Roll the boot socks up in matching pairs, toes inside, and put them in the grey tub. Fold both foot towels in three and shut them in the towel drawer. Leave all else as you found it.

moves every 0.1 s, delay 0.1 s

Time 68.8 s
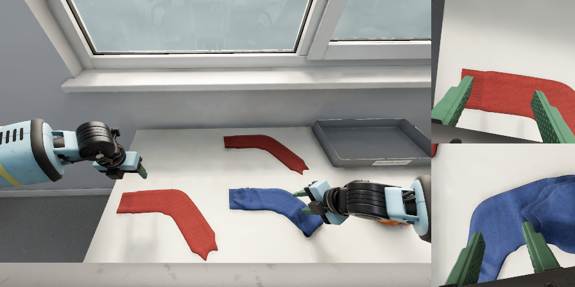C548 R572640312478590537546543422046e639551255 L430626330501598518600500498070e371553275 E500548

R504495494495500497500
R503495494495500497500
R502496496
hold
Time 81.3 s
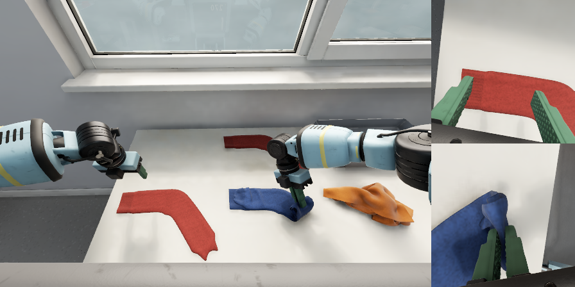C548 R573642310535570438535428439008e597560297 L430626330500598518600500498070e371553275 E500548

R496506507496500497500
R496507506
R496507506498500499500
R497506506
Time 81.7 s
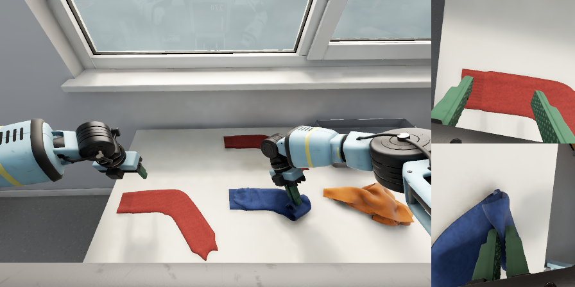C548 R571645313538565434533424443008e589564299 L430626330501598518600500498070e371553275 E500548

R498504504499500499500
hold
hold
hold
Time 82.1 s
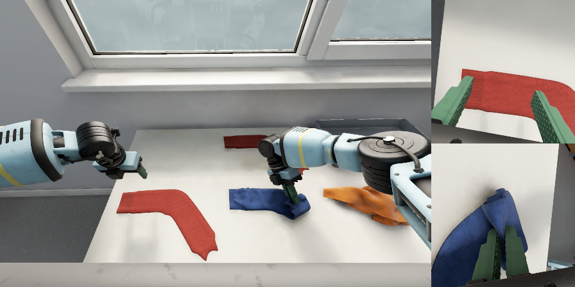C548 R571646314538564433532423444008e585567299 L430626330501598518600500498070e371553275 E500548

R499502501
R498504502500499501504
hold
R500500500501500500509
R501498499
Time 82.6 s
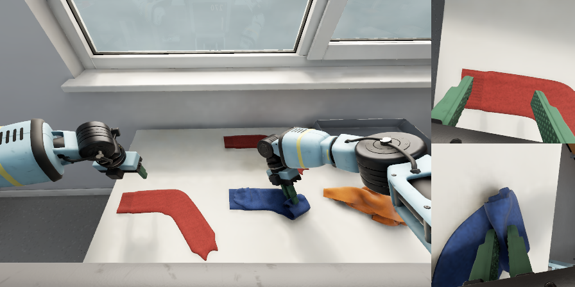C548 R570647315538564434533423445017e585567299 L430626330501598518600500498070e371553275 E500548

R501498499500500500505
R501498498
R501498498500500500504
R501498499
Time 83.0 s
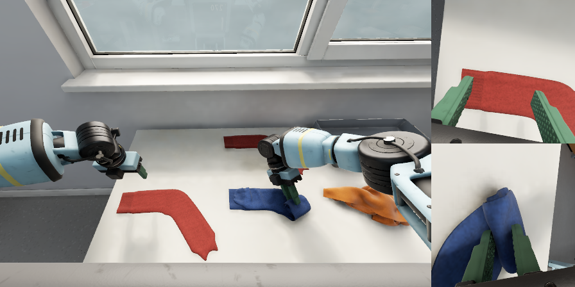C548 R571646314538565434533424444026e586566299 L430626330501598518600500498070e371553275 E500548

R500498499
R498498502
R496498507
R495499509
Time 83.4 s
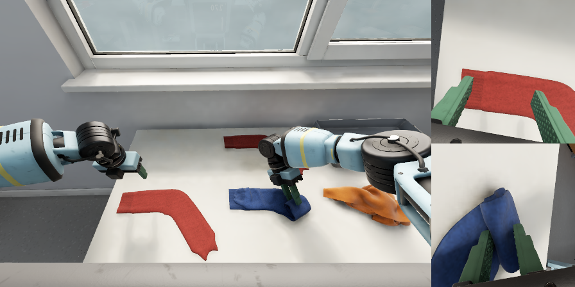C548 R570646315538565434533424444026e585566300 L430626330501598518600500498070e371553275 E500548

R495499508
R495498508
R495498508500500500505e489498503
R496495506503500502500
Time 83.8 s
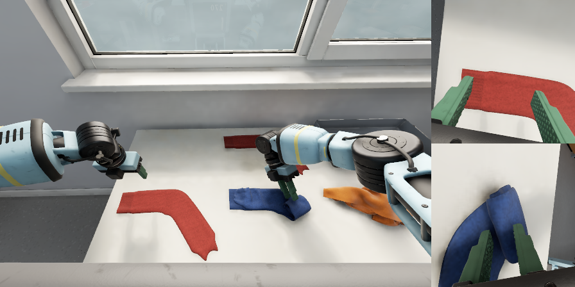C548 R568645318538565434532424444026e580567301 L430626330501598518600500498070e371553275 E500548

R498491505507500504504
R499490503508500505500
R499490502508500505505
R499490503508500505500
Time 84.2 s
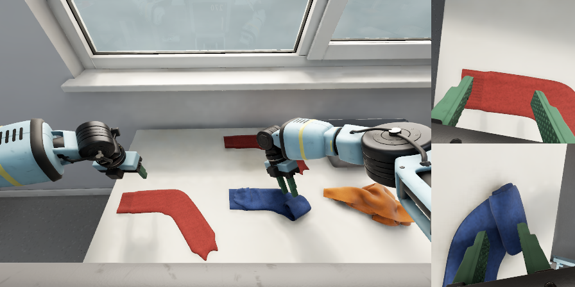C548 R567641320535572440537431438040e588560300 L430626330501598518600500498070e371553275 E500548

R498490503507500504500
R498494502504500503500
hold
R500500500
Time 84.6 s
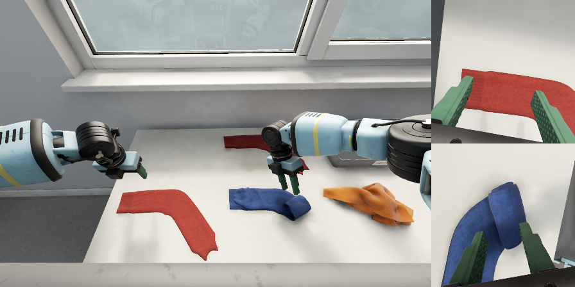C548 R566638321531579447540439432040e592556299 L430626330501598518600500498070e371553275 E500548

hold
R501500499501500500500
R503499496505500502500
R505498492509501505503
R506497490511501507500
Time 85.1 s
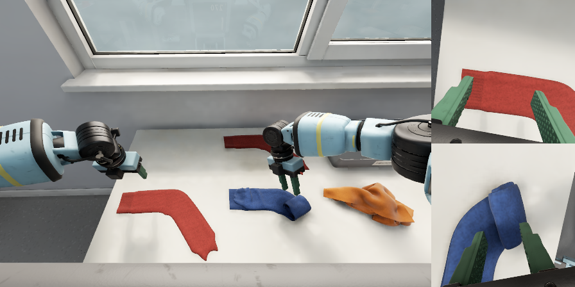C548 R567638320529582451541443429040e599554297 L430626330501598518600500498070e371553275 E500548

R506496490511500507500e531486485
R506496490511500507500e529487484
R506497490511500506500
R506497490511500506500
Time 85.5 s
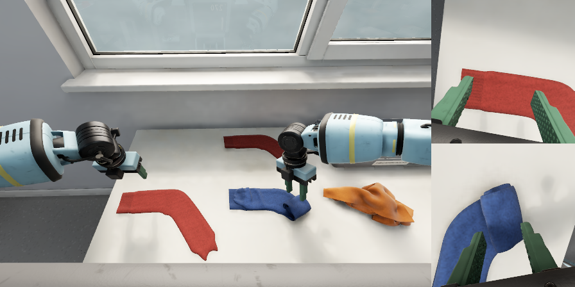C548 R570636315520592466546460421043e612549289 L430626330501598518600500498070e371553275 E500548

R506496490511500507503
R506496490510501507500
R505497491511501507500
R504501494512500507500
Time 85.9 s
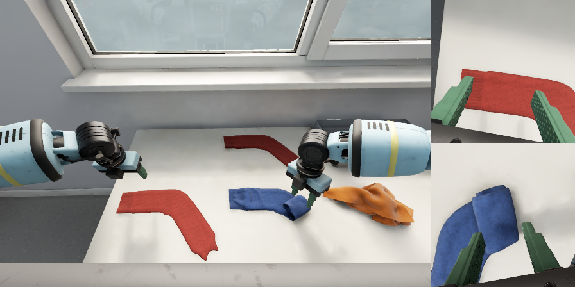C548 R572635311511598482548479415046e623547279 L430626330501598518600500498070e371553275 E500548

R503506496512500507500
R502509497512500508500
R501509497513500508500
R502508497513500508500
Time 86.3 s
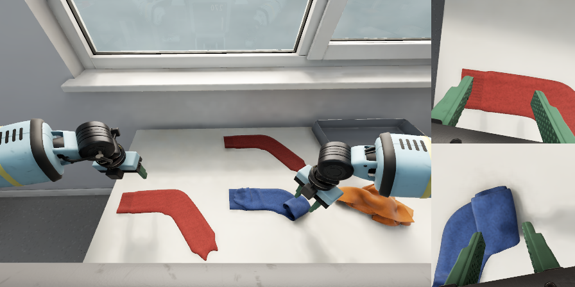C548 R573637310502600498550497413046e629548272 L430626330501598518600500498070e371553275 E500548

R502507497513500508500
R502508497513500507500
R501508497512500507500
R501510498
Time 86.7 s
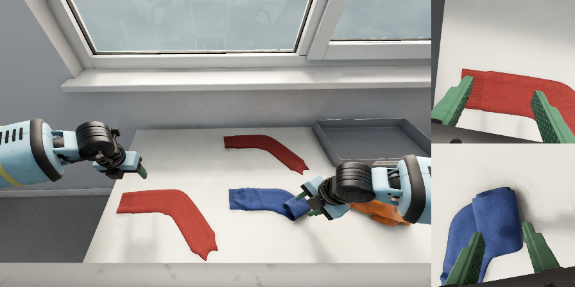C548 R574641308489597520549522416046e637551258 L430626330501598518600500498070e371553275 E500548

R501512499500500500500e498502504
R500514500497500498500e494502511
R500514500497500498500e494503510
R500512499
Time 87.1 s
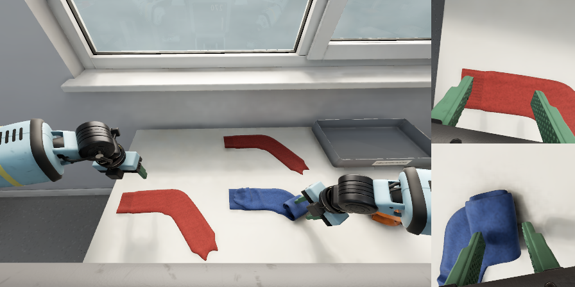C548 R575647308489597521548523416046e635553261 L430626330501598518600500498070e371553275 E500548

R501510499
R500508499
R500508500499500500495
R500505501500500500500
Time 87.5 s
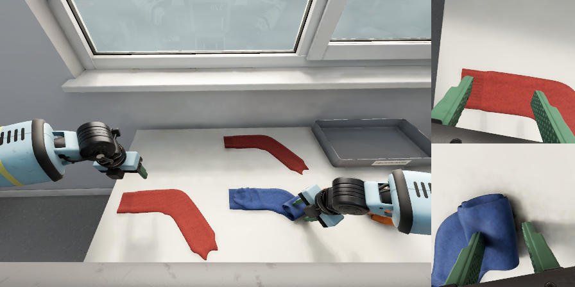C548 R574651308489597520549522416046e634555263 L430626331501598518600500498070e371553275 E500548

R499502502502500501496
R499501502503500501500
R499501502502500502494
R499501502503500502500
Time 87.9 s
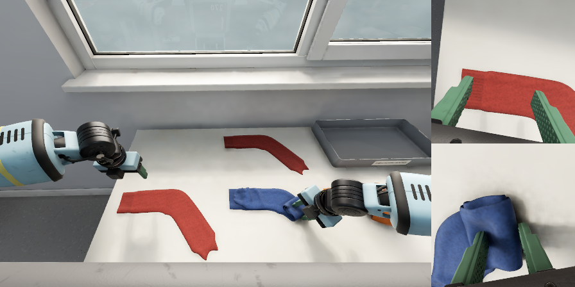C548 R574652309488597522549526416032e635555262 L430626331501598518600500498070e371553275 E500548

R499501502503500502495
R499501502504500502500
R499501502504500502495
R499501503505500503500
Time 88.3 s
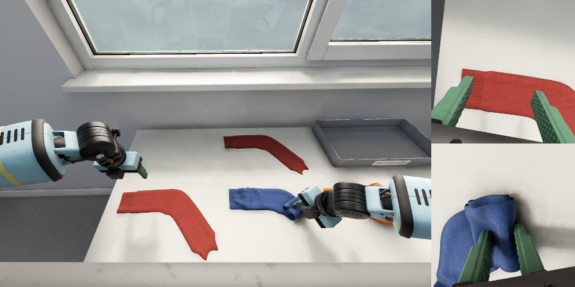C548 R573652310485595528548532418023e636556260 L430626331501598518600500498070e371553275 E500548

R499501503506500504495
R499501502507500504500
R499501502507500504500
R499501502505500503500
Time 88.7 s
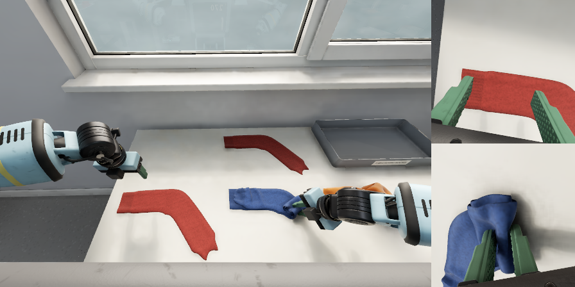C548 R573651311480592535546540421019e637557257 L430626331501598518600500498070e371553275 E500548

hold
R500501500
R500501500500500500491
hold
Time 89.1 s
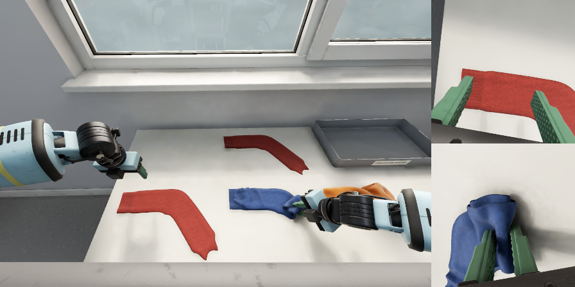C548 R573651311478589539545545423019e638558255 L430626331501598518600500498070e371553275 E500548

hold
hold
R501501500499500500494
R501501500499500500494
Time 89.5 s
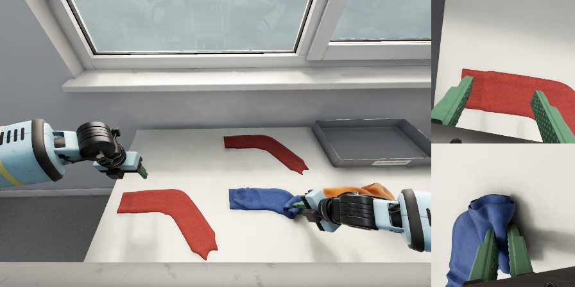C548 R573651311478589539545545423013e638558255 L430626331501598518600500498070e371553275 E500548

R501502499500501499495
R501502499500501499495
R501502500499500500495
R501502500499500500500
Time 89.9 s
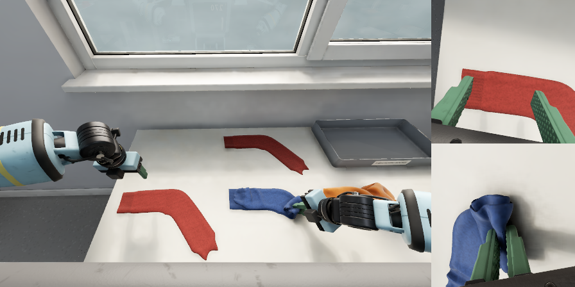C548 R572651311478589539545545423010e638558255 L430626331501598518600500498070e371553275 E500548

hold
hold
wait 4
R501498501497500498500
R500495503495499497500
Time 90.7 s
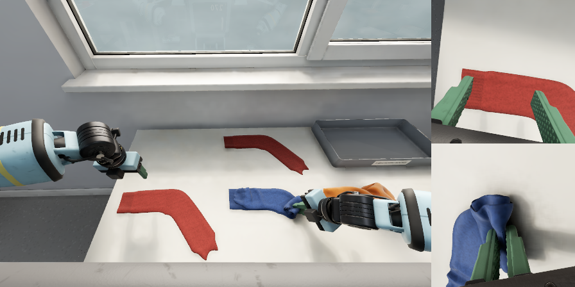C548 R573651311478589539545545423010e638557256 L430626331501598518600500498070e371553275 E500548

R498492504494498496500
R497491504494498496500
R497490504494499496500
R498491504494498496500
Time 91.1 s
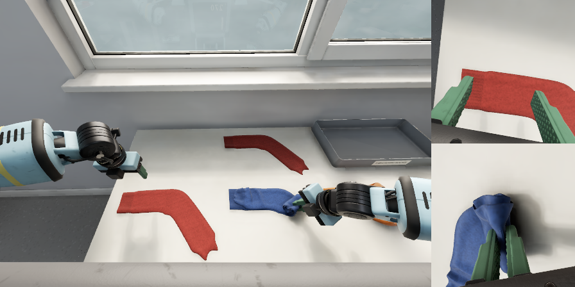C548 R572648312481593531548536420009e636555259 L430626330501598518600500498070e371553275 E500548

R496492504492495494500e490489521
R494493504490493492500
R494493505489492490500
R494493504488491490500
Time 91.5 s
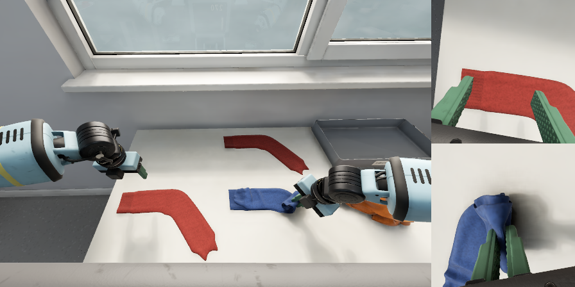C548 R570644314490598517557520421009e630550270 L430626330501598518600500498070e371553275 E500548

R494493504488491490500
R494493504488492490500
R494492504488492490500
R494493504489491490500
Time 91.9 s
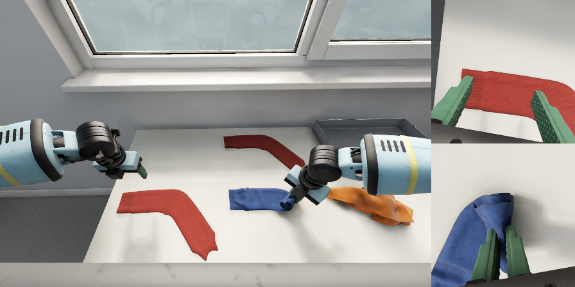C548 R567640316503600498568497427009e620547282 L430626330500598518600500498070e371553275 E500548

R494495504491490489500
R493498504492489488500
R493500503492489488500
R492501503492489488500
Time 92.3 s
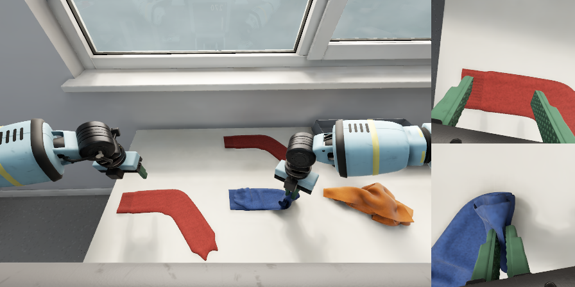C548 R564638318521597486576475440009e608546292 L430626330500598518600500498070e371553275 E500548

R493500504492488488500
R493499504493488488500
R492499505493488488500
R492500504493488488500e464502514
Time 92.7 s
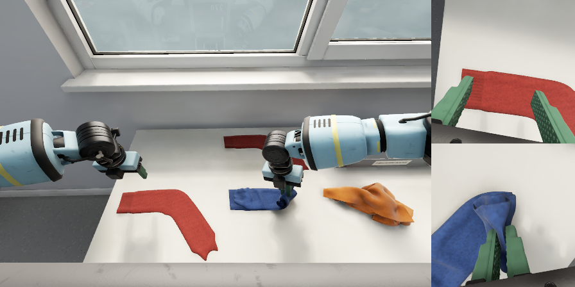C548 R562638319538591481579458455009e598547298 L430626330500598518600500498070e371553275 E500548

R492502503495488489500
R492504503497487489500
R492506503497487489500
R492506503497487489500
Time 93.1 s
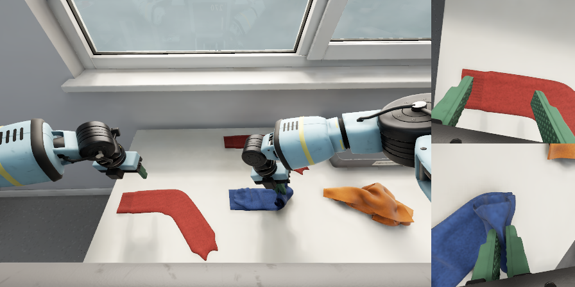C548 R558639321556581482577441474009e583549303 L430626330500598518600500498070e371553275 E500548

R492505503498487490500
R491506503498487490500
R492507502498488492500
R492508501499491494500
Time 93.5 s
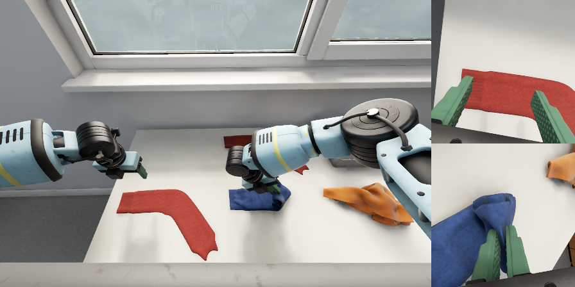C548 R554642322572569493569428493009e568555305 L430626330500598518600500498070e371553275 E500548

R493508501500492495500
R493508501500492496500
R496504501500495498500
hold
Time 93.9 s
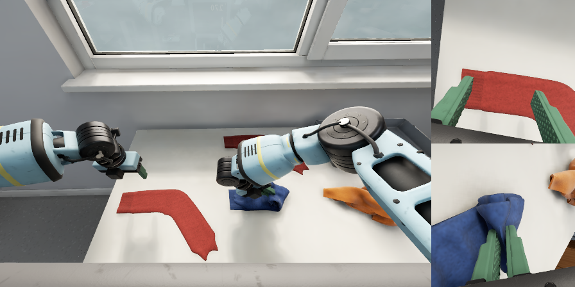C548 R551645323577564501564423501009e562558305 L430626330501598518600500498070e371553275 E500548

hold
R499501499
R496504498500501500500
R494507497500503500510
